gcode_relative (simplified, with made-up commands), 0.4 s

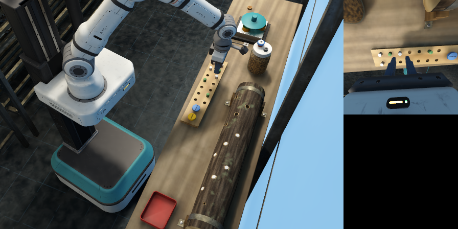R 482 350 83, -1 0 -100, 19 -98 0, 26. Base. Camera 839 -567 1161, -30 47 -83, 84 54 0

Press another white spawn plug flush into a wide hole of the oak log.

G91 G1 X-0.4 Y1.4 Z-6.5 A0.0 B-0.5 C0.0 S26.0
